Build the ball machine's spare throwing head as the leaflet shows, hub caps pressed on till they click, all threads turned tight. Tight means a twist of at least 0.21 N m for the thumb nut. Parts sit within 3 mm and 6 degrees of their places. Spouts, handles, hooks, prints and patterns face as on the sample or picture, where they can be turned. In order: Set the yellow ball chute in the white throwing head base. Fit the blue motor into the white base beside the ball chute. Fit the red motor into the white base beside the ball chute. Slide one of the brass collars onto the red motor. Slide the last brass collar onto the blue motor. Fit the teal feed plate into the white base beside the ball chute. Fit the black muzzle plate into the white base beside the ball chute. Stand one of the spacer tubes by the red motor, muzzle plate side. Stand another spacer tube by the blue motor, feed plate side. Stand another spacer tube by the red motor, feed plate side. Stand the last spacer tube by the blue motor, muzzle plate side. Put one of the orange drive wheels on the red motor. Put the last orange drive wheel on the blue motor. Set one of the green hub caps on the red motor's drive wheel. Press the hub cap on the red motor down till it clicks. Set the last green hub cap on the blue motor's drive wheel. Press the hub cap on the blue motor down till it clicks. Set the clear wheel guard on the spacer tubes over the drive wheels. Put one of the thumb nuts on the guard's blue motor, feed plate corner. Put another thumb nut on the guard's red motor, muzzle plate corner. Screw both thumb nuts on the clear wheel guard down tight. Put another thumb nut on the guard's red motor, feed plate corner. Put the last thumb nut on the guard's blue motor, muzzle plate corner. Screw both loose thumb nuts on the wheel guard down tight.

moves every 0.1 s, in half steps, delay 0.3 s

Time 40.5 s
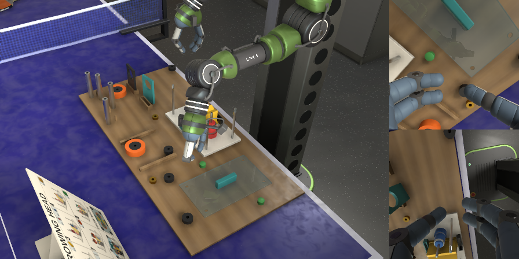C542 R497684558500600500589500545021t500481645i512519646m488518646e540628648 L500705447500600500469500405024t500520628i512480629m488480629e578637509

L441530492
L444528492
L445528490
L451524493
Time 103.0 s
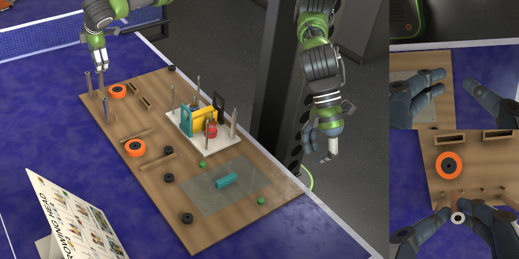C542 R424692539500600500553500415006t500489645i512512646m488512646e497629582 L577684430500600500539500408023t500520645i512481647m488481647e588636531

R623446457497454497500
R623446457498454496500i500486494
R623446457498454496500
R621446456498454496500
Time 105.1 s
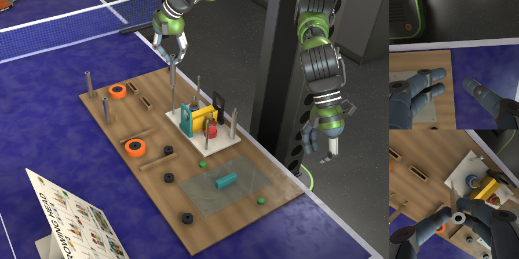C542 R484670516506600499598494479005t500490644i512512646m488512646e522636593 L577684430500600500539500408023t500520645i512481647m488481647e588636530

R502510501t500514494m500487494
R504512501
R507514501500500503500
R509516502t500509497i500490496m500491497
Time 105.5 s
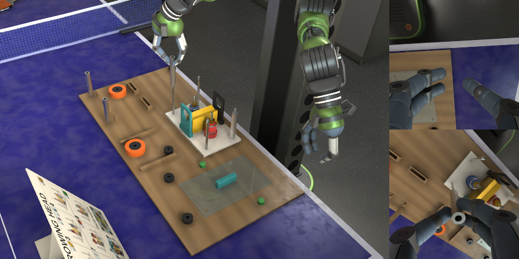C542 R484671517507600500597494479005t500490644i512512646m488512646e522636593 L577684430500600500539500408023t500520645i512481647m488481647e588636530

R506518502
R500518503500500500500m500491496
R495514503500500497500t500510496
R495510503
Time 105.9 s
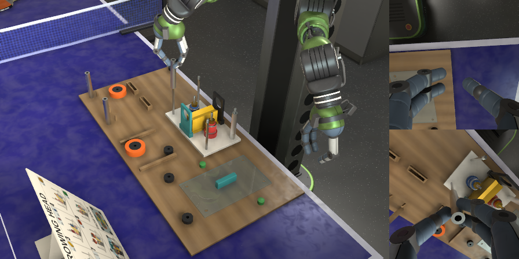C542 R485673516505600500598495479006t500489645i512511646m488512646e523636593 L577684430500600500539500408023t500520645i512481647m488481647e588636530

hold
hold
hold
hold
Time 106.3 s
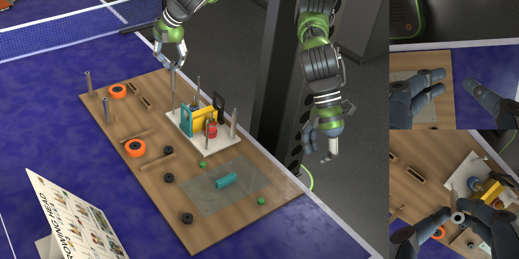C542 R484676517506600500597494479006t500489645i512511646m488512646e523636594 L577684430500600500539500408023t500520645i512481647m488481647e588636530

R502520501
R502542501500500503500
R503568503
R502582501
R500590503
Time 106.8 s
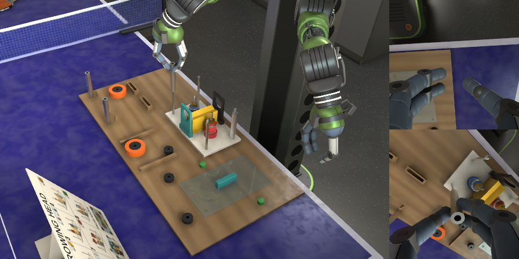C542 R484676516507600500597494479006t500489645i512511646m488512646e523636594 L577684430500600500539500408023t500520645i512481647m488481647e588636530

R500590503t500511495
R502576504t500512495i500488495m500490496
R502558504t500514493i500487494m500488495
R502538501t500515493i500486494
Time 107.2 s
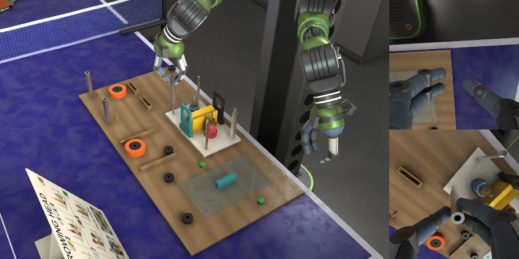C542 R484690516506600501598495479006t500489645i512511646m488512646e523637595 L577684430500600500539500408023t500520645i512481647m488481647e588636530

R502524501t500509496i500490496m500491496
R502514501
R500508503
hold
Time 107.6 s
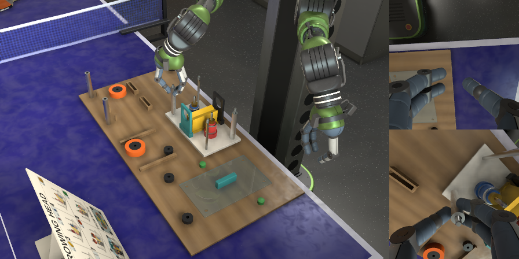C542 R484699517506600500598495479005t500489645i512511646m488512646e523637595 L577684430500600500539500408023t500520645i512481647m488481647e588636530

hold
hold
R502500501t500508497i500492497m500493498 L491492508500502500500
R502498501t500503499i500497499m500498499 L476486516500506500500
Rt500499500i500501500m500501500 L446488533500512500500
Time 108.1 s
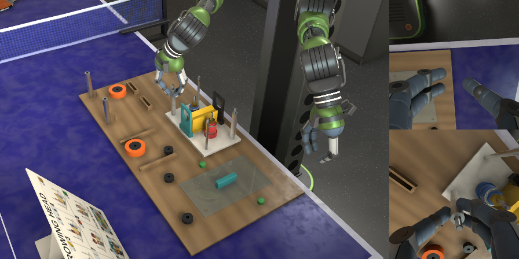C542 R484701516505600500598495479006t500489645i512511646m488511646e523637595 L577684430500600500539500408023t500520645i512481647m488481647e588636530

Rt500498500i500502500m500502500 L417494548500520500500
Rt500497500i500503500m500503500 L391500560500526500500
Rt500496500i500504500m500504500 L376504568500530500500
Rt500495500i500505500m500505500 L371508572502532501500
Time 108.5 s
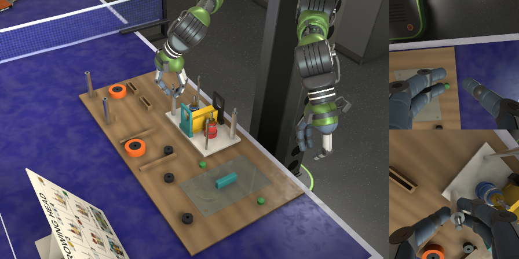C542 R484701516505600500598495479009t500487645i512513647m488513646e523637595 L572683432500600500536500407023t500520645i512481647m488481647e589636531

R500496503 L367508573500532503500
R500482503m500501500 L367508573500532503500
R500464503t500499500 L367508573500532503500
R495430506 L364508574502532501500
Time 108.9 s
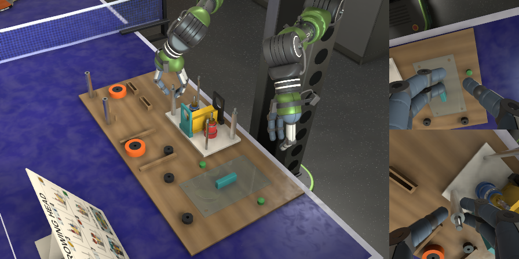C542 R484701516505600500598495479018t500483645i512517647m488518646e523637595 L553683442501600500520499402023t500520645i512481647m488481647e596635532

R484404510500498500500t500498500i500501500m500501500 L364508574502532501500
R453404528502496501500 L364508574502534501500
R419422546500492503500 L364506574502534501500
R390454564500490503500 L364506574502534501500
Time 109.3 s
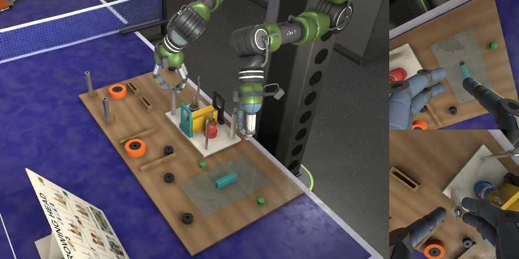C542 R484696517505600500598495479020t500481645i512519647m488518646e523637595 L535685452500600499506499400023t500520645i512481647m488481647e599636526

R374478571500488503500 L366506575502532501500
R368494575499488504500 L366508575502532501500
R366500575499488504500 L366508575502532501500
R366504575500488506500 L367508573502532501500
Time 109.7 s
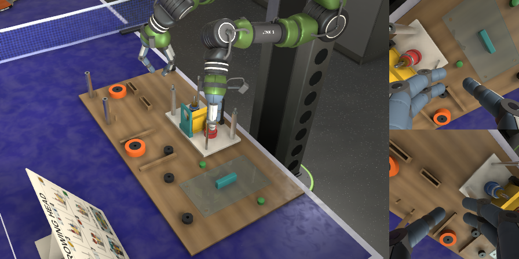C542 R472683523505600500598495483023t500479645i512519647m488519646e522637597 L511686464501600500485500401023t500520645i512481647m488481647e593637518

R366504575500486506500 L367506573500532503500
R366504575500486506500 L365506572500532503500
R370504573498488506500 L367506573502532501500
R381504569499488504500 L367506573500532500500
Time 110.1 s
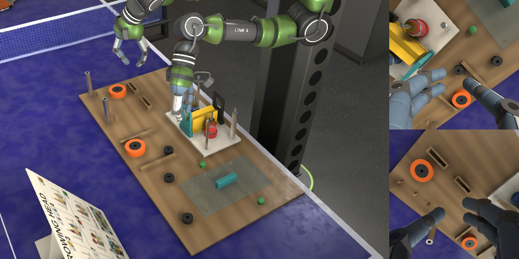C542 R450683535503600500599497489023t500479645i512519647m488519646e520637599 L490688476501600500468500405023t500520645i512481647m488481647e581638513

R396502558499490504500 L367506573500534500500
R420500545 L368506572499534502500
R444500532500496503500 L368506572502532501500
R470498519 L374506569502530501500
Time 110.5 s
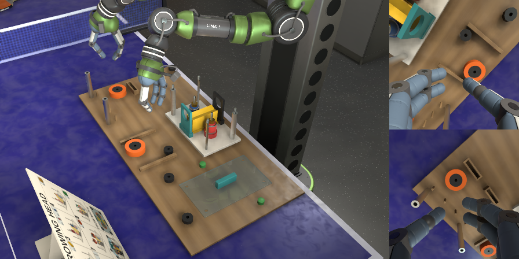C542 R432684544502600500600498495023t500479645i512519647m488519646e515636598 L471689485501600500455500411023t500520645i512481647m488481647e565636511

R488500511500498503500 L380504564502530501500
L394504557500526503500
L410504550500522503500
L434510538500516503500
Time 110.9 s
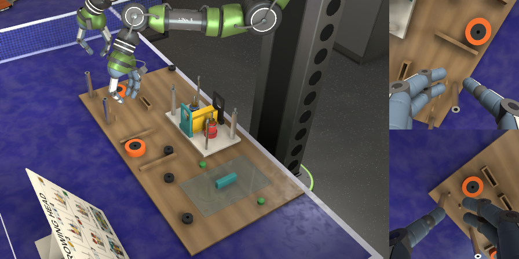C542 R421684551501600500600499499023t500479645i512519647m488519646e511636597 L448691498501600500438500422023t500520645i512481647m488481647e547630513

L457514523502512501500
L478514513
hold
hold
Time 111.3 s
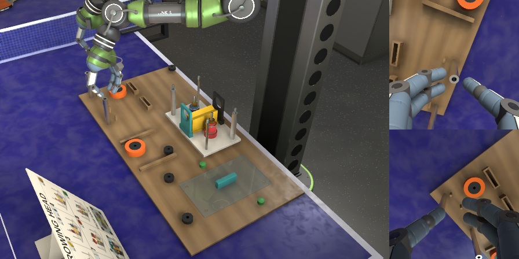C542 R420684551500600500600500499023t500479645i512519647m488519646e511636598 L434692505500600499429500429023t500520645i512481647m488481647e533622515

L503498500
hold
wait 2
R501498498
R503496497 L505498497
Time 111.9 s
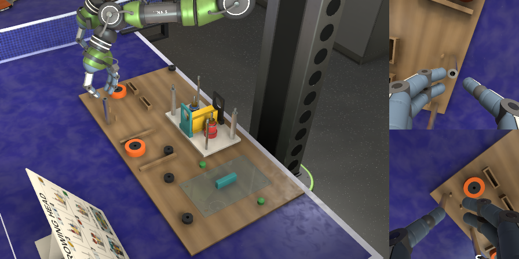C542 R421684551500600500600500499023t500479645i512519647m488519646e511636598 L432694507500600500428500431023t500520645i512481647m488481647e529619516

hold
L505498497
hold
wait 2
L503518500
